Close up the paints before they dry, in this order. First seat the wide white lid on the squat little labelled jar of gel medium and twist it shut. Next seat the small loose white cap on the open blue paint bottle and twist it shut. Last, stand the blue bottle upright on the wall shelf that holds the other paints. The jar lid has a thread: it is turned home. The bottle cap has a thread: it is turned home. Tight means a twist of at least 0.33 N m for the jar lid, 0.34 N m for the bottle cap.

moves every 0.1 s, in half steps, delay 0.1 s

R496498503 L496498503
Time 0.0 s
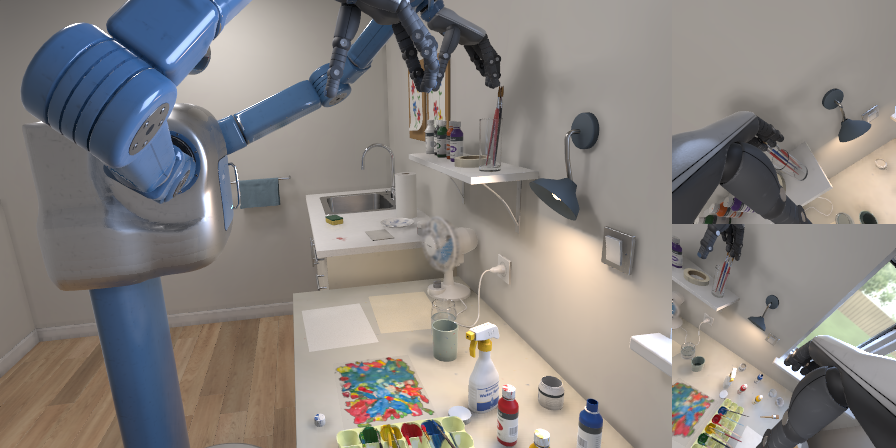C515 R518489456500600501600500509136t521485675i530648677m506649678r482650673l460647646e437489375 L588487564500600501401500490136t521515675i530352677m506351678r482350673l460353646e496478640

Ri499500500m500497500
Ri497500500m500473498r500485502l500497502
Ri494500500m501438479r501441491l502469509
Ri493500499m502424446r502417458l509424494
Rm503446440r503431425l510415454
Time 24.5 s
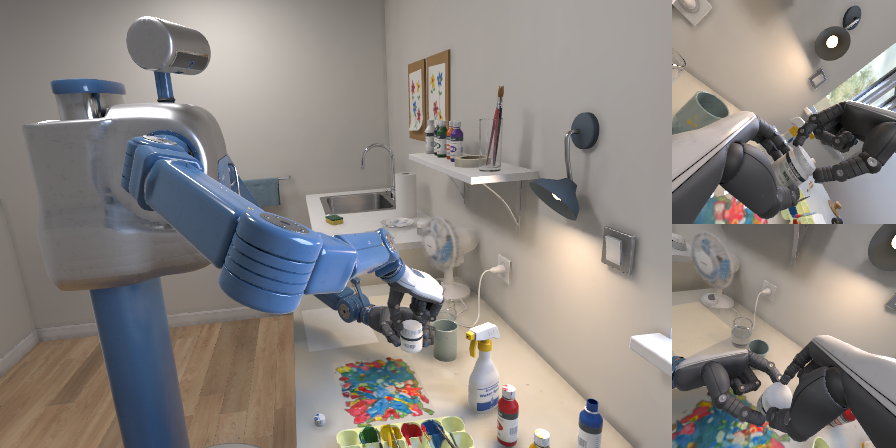C515 R540634513495598520598501519028t523532677i523599678m509564589r485561579l469559572e474547394 L539647516506504400400501494049t519468676i534397678m509398678r485439580l469440572e433622652

R496498503499586496500
R495498503497588496500e556560574
R495498503495582497500
R495498505494576499500t503541487e564540587 Lt508461488i498520495
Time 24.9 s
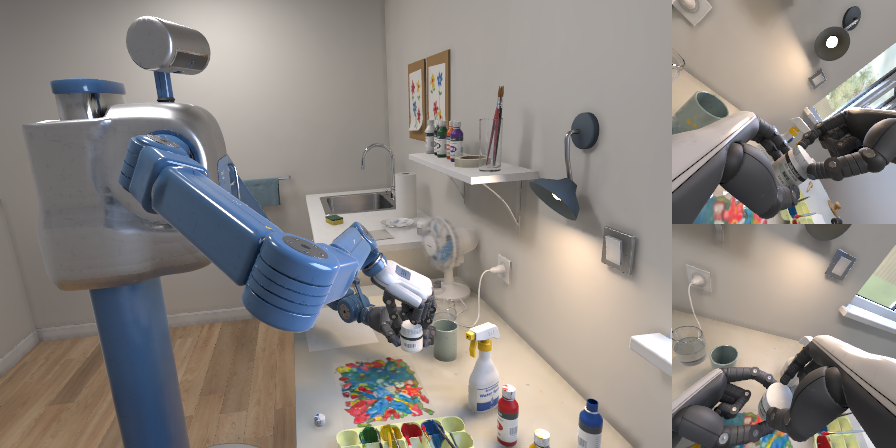C515 R540633513508597521592501461028t523532677i523599678m509564589r485561579l469559572e483558405 L539647516506503400400501494049t520468676i534397678m509398678r485439580l469440572e433622652

R495500503494566499500
R496498503494542499500
hold
hold
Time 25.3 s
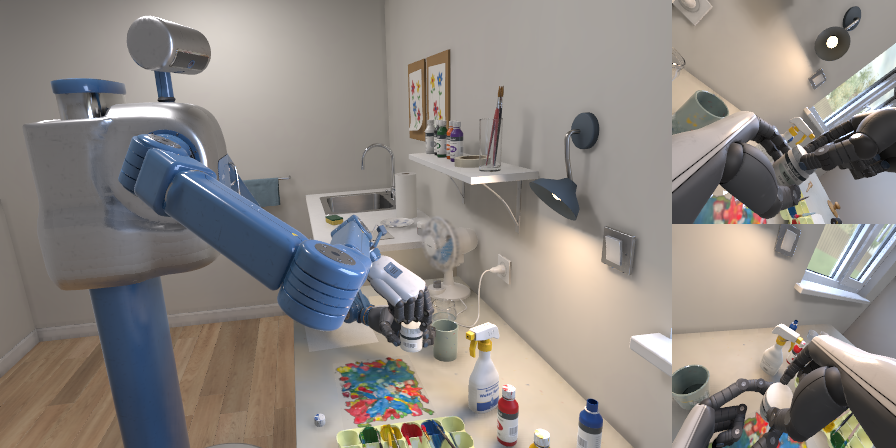C515 R540634513515598516571501429028t523532676i523599678m509564589r485561579l469559572e489563416 L539647516506503400400501494049t521469676i534397678m509399678r485439580l469440572e433622652

hold
Rt502532491i503470491
Rt501511498i501489498
Rt500499500i501500500
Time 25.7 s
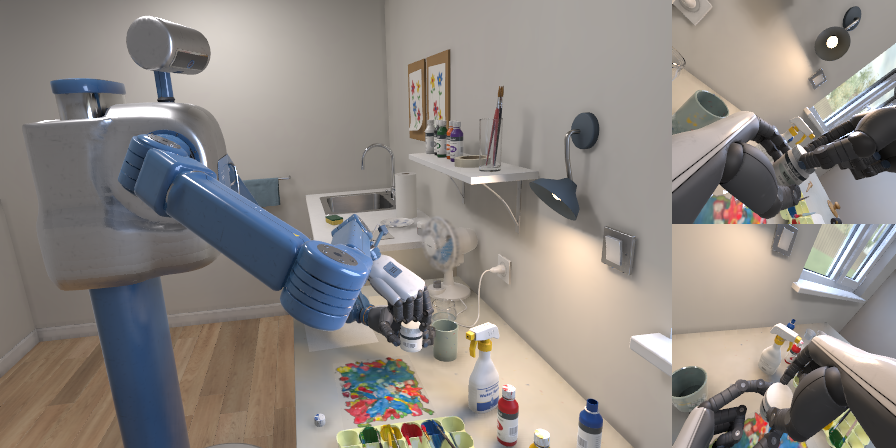C515 R540634513515598515571500429029t523532676i522600678m509564589r485561579l469559572e489563416 L539647516506503400400500494049t521469676i534397678m509399678r485439580l469440572e433622652

Ri501500500
Ri500501500
Rt500499500
Rt500497500i500502500
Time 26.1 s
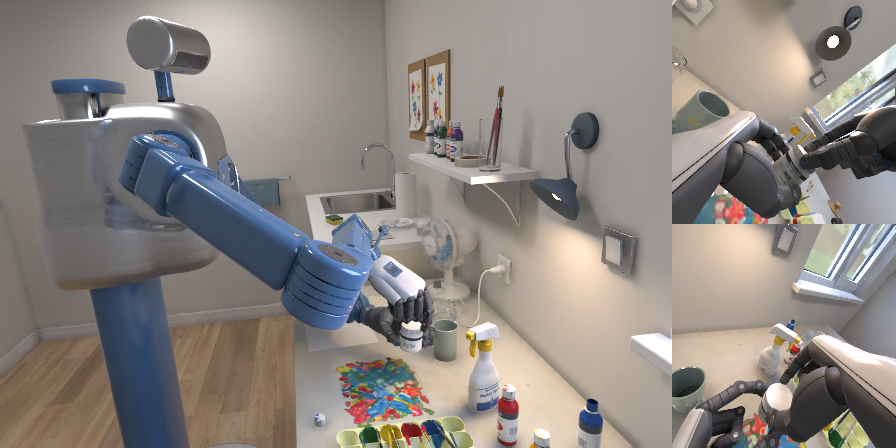C515 R540633513515598515571500429032t523530677i523602679m509564589r485561579l469559572e489563416 L539648516506503400400500494049t523469677i533397678m509399677r485439580l469440572e433622652

Rt500493500i500506500m500499505r500498503l501498503
Rt499492500i499510499m500498510r500499505l501496504
Rt499495500i499507499m500497511r501496507l501498507
Rt499499500i499502500m500499510r500498508l501499505
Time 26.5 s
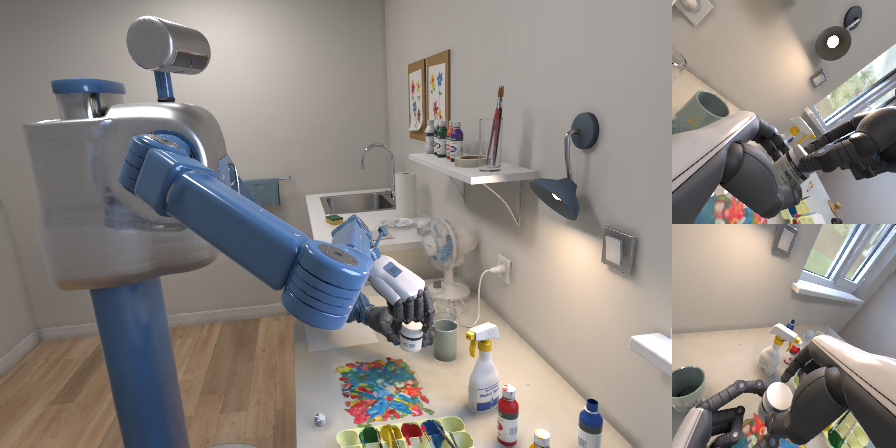C515 R540634513515598514571499429042t522523677i522610678m509562596r485559583l469556576e490563416 L539647516506503400400500494049t524469677i533397678m509400677r485439580l469440572e432622652

Rm500500506r500499506
Ri500498500m500501504r500501505l501500502
Rr500500503l501500502
Rr500500503l500500502
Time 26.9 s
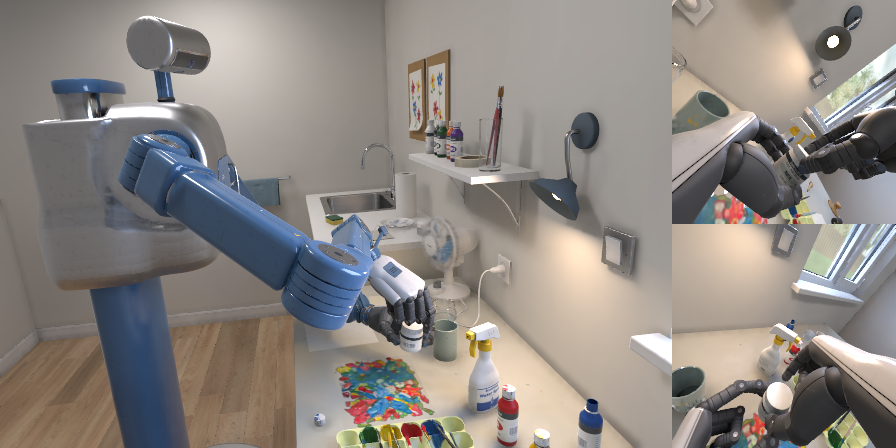C515 R540634513515598514571499429042t522523677i522610678m509562604r486557591l470556581e490563416 L539647516506504400400500494049t524469677i533397678m509400677r485439580l469440572e432622652

Rm500500501l500500503
R498498500500494500500 Lt503460488m499521493
R500498500496460503500l501500502e489466467
R502498500491422506500
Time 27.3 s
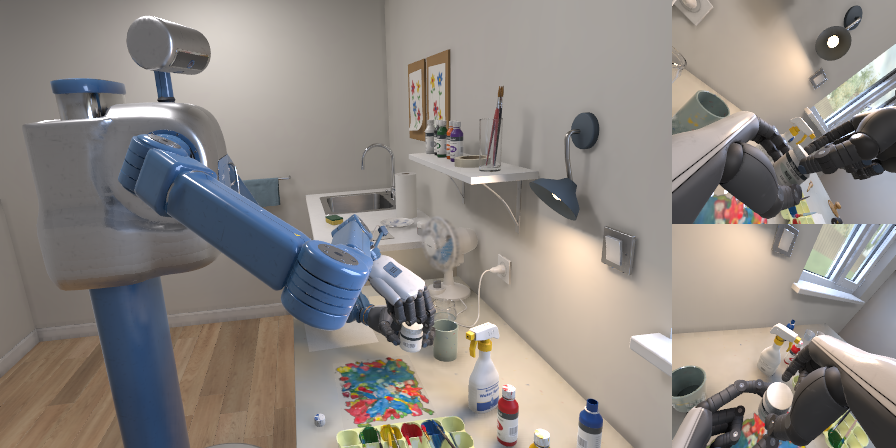C515 R540634513514598515573500432042t522523677i522609678m509562605r486557594l469556584e489561414 L539647516506504400400500494049t524469677i533397678m509400677r485439580l469440572e432622652

R502496500489402504500e462430424
R500496500491398504500
R500496502492402502500
R500496502492408502500e468448453 Lt502460488
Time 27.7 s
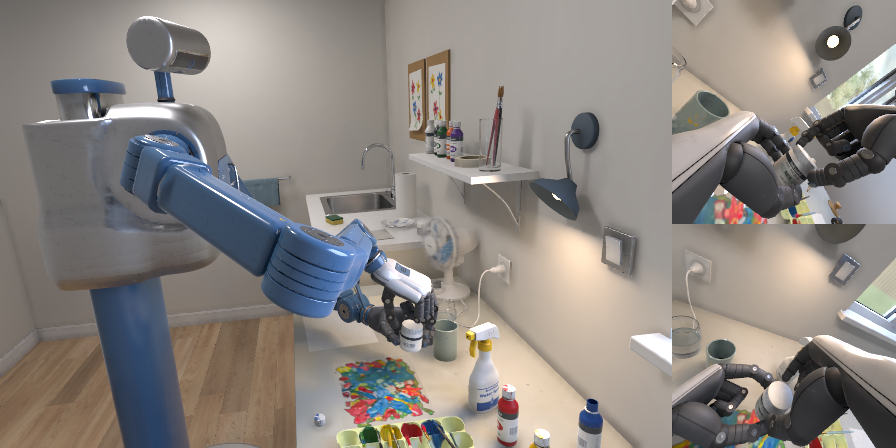C515 R540634513501599510600500493042t522523677i522609678m509562605r486557594l470556585e481548400 L539647516506504400400500494049t524469677i533397678m508400678r485439580l469440572e432622652

R501496504494414499500
R501496504496422499500e489452478
R498498502497426496500
R498496502497434496500
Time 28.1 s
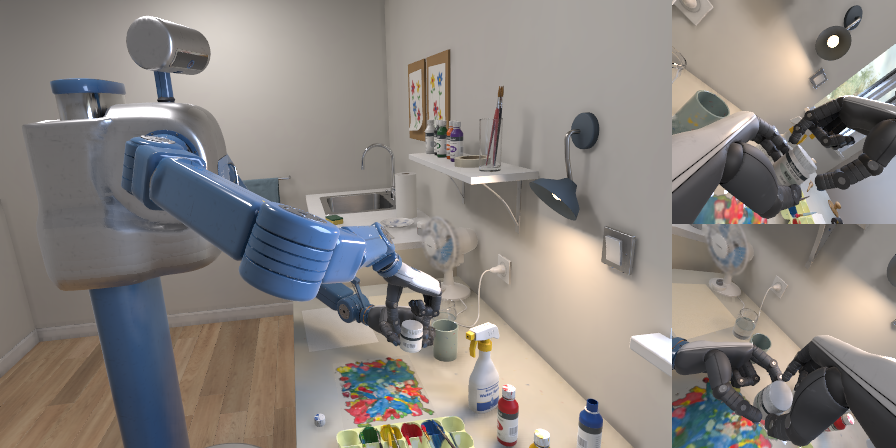C515 R540635513496600503587502550042t522523677i522609678m509562605r486557594l470556585e479538396 L539647516506504400400500494049t523469677i533397678m508400678r485439580l469440572e433622652

R496496503497442496500e513458505
R498496502498446498500
R498498502498448498500
R498498502500450498500e529452523
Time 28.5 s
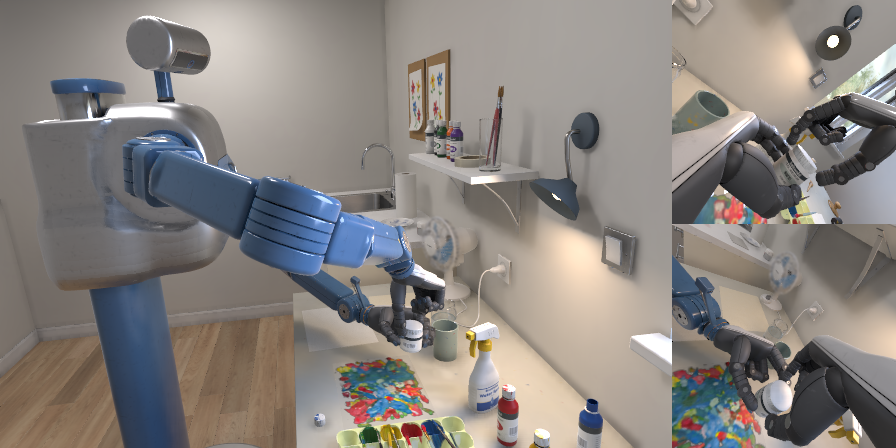C515 R540635513498600499559502581042t522523677i522609678m509562605r486557594l470556585e482530397 L539647516506504400400500494049t523469677i533397678m508400678r485439580l469440572e433622652

R498498500500454498500
R500496500500458500500
R498498502500458500500e513514514
R499498504500454500500e506544509
